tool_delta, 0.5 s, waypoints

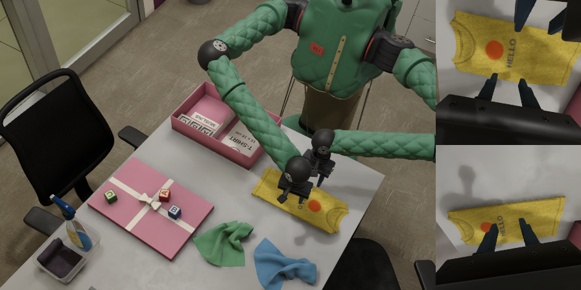R 284 1475 910, 7 99 12, -90 1 43, 45. L 362 1475 986, -4 100 -8, -82 1 57, 45. Base. Camera 2324, 1 79 61, 100 -1 0

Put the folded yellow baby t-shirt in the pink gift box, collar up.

R499490505500501509500 L494513505500504490500 B500500500
